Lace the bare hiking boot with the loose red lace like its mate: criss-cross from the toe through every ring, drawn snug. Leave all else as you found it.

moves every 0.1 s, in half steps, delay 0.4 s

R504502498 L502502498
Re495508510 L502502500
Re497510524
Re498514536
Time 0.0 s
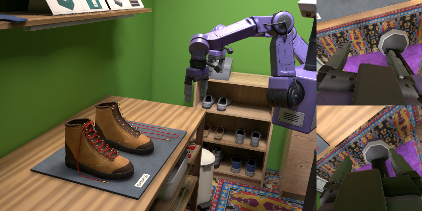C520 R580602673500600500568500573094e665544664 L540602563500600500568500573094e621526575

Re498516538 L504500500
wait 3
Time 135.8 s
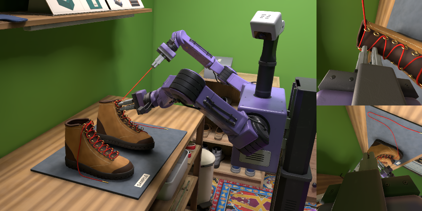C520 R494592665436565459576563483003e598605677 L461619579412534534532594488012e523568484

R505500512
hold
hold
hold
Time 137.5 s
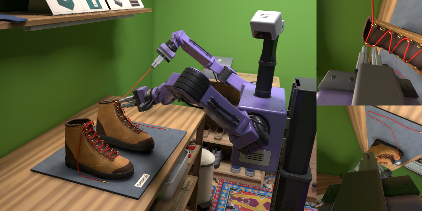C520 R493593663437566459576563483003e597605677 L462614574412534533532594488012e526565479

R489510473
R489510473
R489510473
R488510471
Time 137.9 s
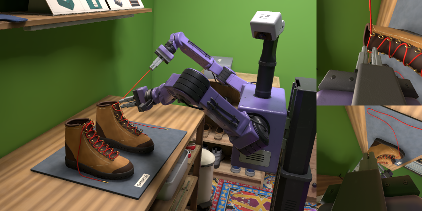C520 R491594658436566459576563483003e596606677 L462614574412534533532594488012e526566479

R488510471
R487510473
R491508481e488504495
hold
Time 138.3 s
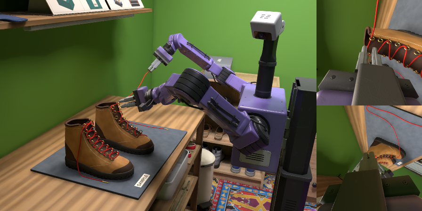C520 R490596654436566459576563483003e595606676 L462614574412534533532594488012e526566479

hold
hold
hold
R498504492 L494502502491500487500
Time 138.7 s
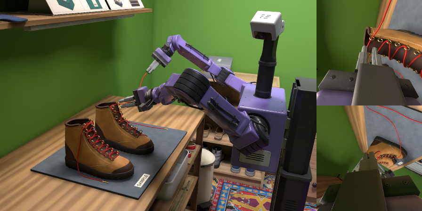C520 R488597650436566459576563483003e593607676 L462614574412534533532594488012e526566479

R495506486 L488502503483502475500
R491508479 L482498505478504465500
R491508479 L484496505476506461500
L484494505476506461500
L486498507478506463500
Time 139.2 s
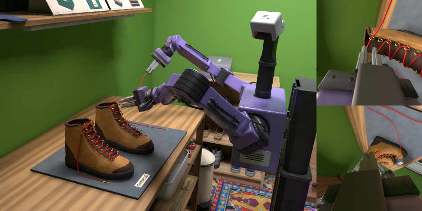C520 R487597650436565459576563483003e593607676 L462614574412535533533594488012e526566479

R500504498 L483506509482504469500
L479514509487504477500
L477522509
L478524507
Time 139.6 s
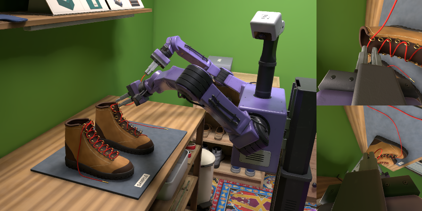C520 R486598646436566459576563483003e592607675 L459613575423557528551582475012e527564482

L486520503
L492510502
hold
hold
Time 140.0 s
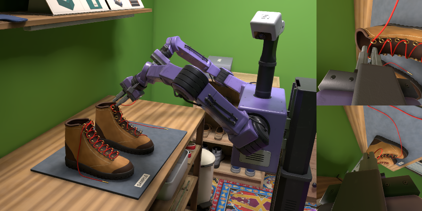C520 R486598646436565459576563483003e592607675 L455614576433570525562571467012e525565486

hold
L500502500500500500488
hold
hold
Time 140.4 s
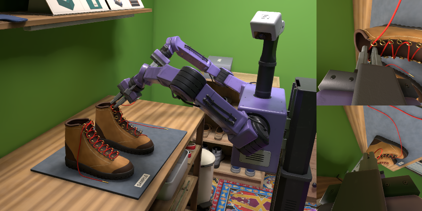C520 R486598646436565459576563483003e592607675 L453617577433570525562571466012e524567488

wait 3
L504496496
L508490492
L513486489e505494484
L515488489e505494484
L517492489e505494484
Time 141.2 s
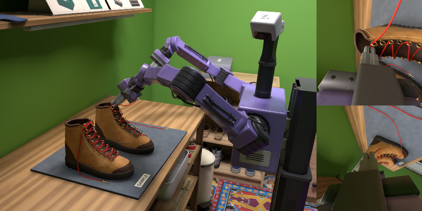C520 R486598646436565459576563483003e592607675 L453617577433570525562571466002e524567488

L519496487
R500502500 L521500487
L521502487
hold
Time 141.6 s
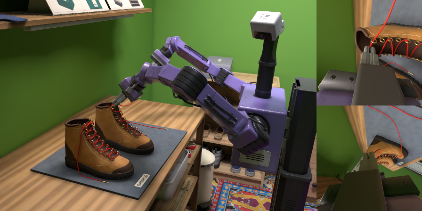C520 R486598646436565459576563483003e592607675 L455615576433570525562571466002e525566486

hold
hold
hold
hold
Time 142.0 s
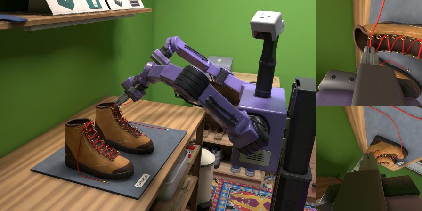C520 R486598646436565459576563483003e592607675 L458614574433570525562571467002e526565483

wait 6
R502500504 L504508498
R504500508 L506514500
R507498512 L506520500
R507498514 L504520504
R507498514 L502520506
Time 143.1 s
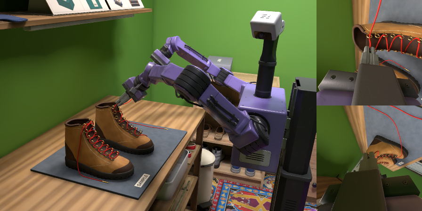C520 R486598646436565459576563483003e592607675 L459614573433570525562571466002e526564482

R505498512 L500518508
R506498508 L498514506
R504500504
hold
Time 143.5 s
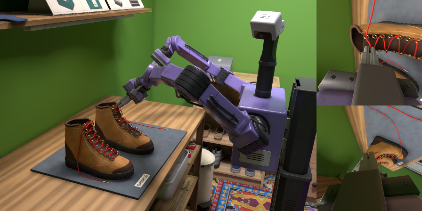C520 R487598648436565459576563483003e593607676 L460616573433570525562571467002e526564483

hold
hold
hold
L502502500500500500510
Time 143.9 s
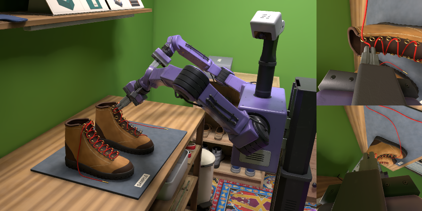C520 R488597650436565459576563483003e594607676 L459618574433570525562571466002e526565484

hold
hold
L500502500
hold
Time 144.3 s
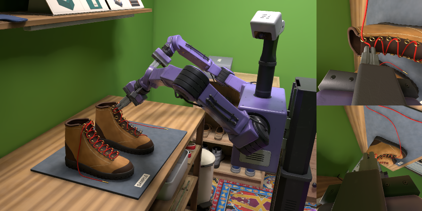C520 R488597650436565459576563483003e594607676 L459618574433570525562571466002e526565484

hold
hold
hold
hold
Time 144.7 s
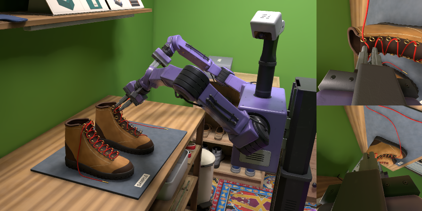C520 R488597650436565459576563483003e594607676 L460618574433570525562571466012e526565484

R505498512
R511494527e500500500
R518490539
R520490541
R520490539
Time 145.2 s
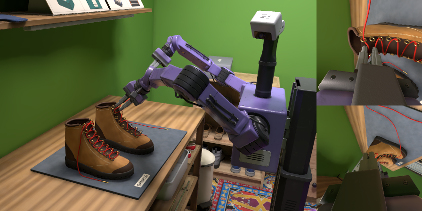C520 R488597650436565459576563483003e594607676 L460618574433570525562571466012e526565484

R516490535
R511494525
hold
hold
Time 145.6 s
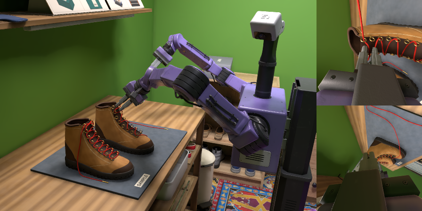C520 R490596655436565459576563483003e595607676 L460618574433570525562571466012e526565484

hold
hold
hold
hold
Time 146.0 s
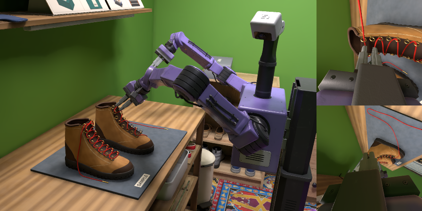C520 R492594660436565459576563483003e596606677 L460618574433570525562571466012e526565484

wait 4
R502502502
R504500506
R505500510
R505498512
R505498512
R505498510
R505498510
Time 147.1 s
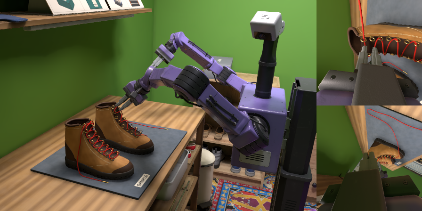C520 R492594660436565459576563483003e597606677 L460618574433570525562571466012e526565484

R505498510
hold
R504500506
hold
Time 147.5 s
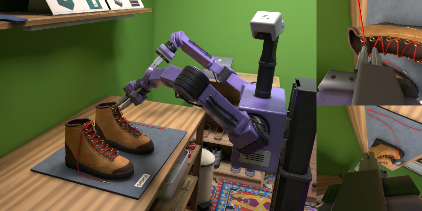C520 R493593662436566459576563483003e597606677 L460618574433570525562571466012e526565484

hold
R502502500
hold
R492508492504498500500 L512498495498500500500
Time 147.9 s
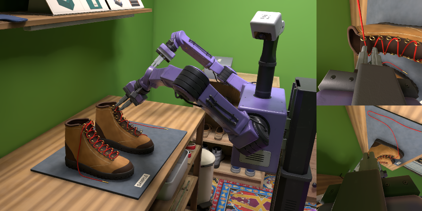C520 R493593663436565459576563483003e597605677 L460618574433570525562571466012e526565484

R479520475514496501500e478504493 L533488484496500498500
R461536452524490501500 L558474469482500493500e527474481
R444550431534486504500 L579458450457500484500e538460500
R431560416542482504500 L595454445433508474500e543456524
R423564412546482505500 L603460450418522465500e540458542
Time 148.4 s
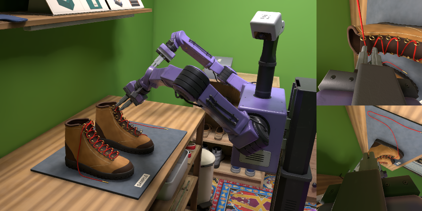C520 R493593663437566459576563484003e597605677 L460618574433570524562571466012e526565484

R421566411546482505500 L604482472424544458500e518480537
R421566409546482505500 L594512495441568451500
R419566407546480505500 L585538513459582444500
R419566407548480505500e423498442 L577552520469586440500
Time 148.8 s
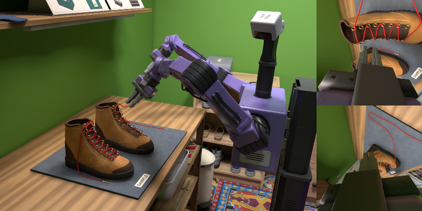C520 R484601652438572468575566503003e590607674 L473612567440580507567555450012e531560483

R419566407548480505500e422500434 L569550520477578447500
R419564411548482505500e424502426 L557540517480564457500
R421568413546480505500e426502420 L539526512488544469500
R422572418546480505500e434504418 L522516507493524484500
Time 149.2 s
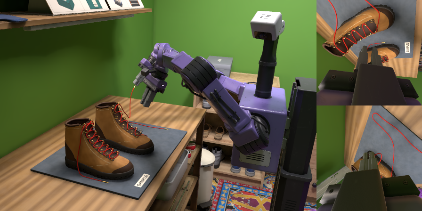C520 R471612637440577481572563529003e578607668 L489613566464593496550515415012e531559487

R428586434544476504500e444514425 L508508502
R438604459542472504500e457528442
R449620481536470502500e474540459 L502502500
R456624496532470500500e478544463
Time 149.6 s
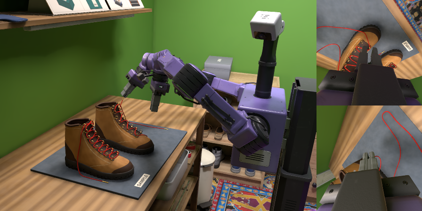C520 R457623622439579495566554553003e565608656 L498619568486599494519497402012e525565490

R462612500528474500500
R470590500522478499500
R480562499516486501500
R490534501508492500500
